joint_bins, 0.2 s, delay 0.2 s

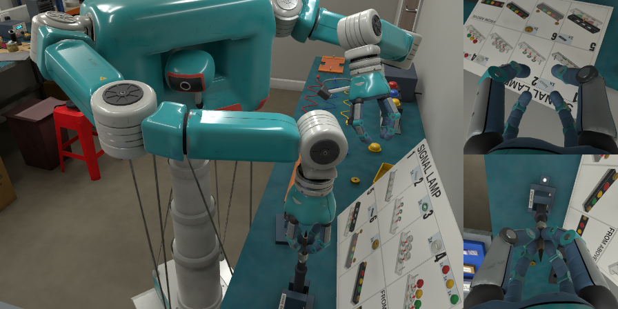R joints 83 13 -71 58 -98 88 -128, 521 -9 993, -1 -1 -100, 99 13 -1, 10, tips 0 -11 123, 10 0 124, 0 12 123, -11 0 124. L joints 52 58 -36 131 -119 99 -102, 437 234 1099, 47 -6 -88, -88 -15 -46, 40, tips 0 27 123, 26 0 123, 0 -26 123, -26 0 123. Torso joints 535. Base. Camera 871 -360 1489, -73 42 -54, 51 86 -1

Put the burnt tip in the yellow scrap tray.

129 129 128 129 129 129 121 0 128 128 127 125 128 127 128 128 127 131 128 127 128 128 128 128 128 128 128 81 128 128 128 128 128 128 128 128 128 128 128 128 128 128 128 128
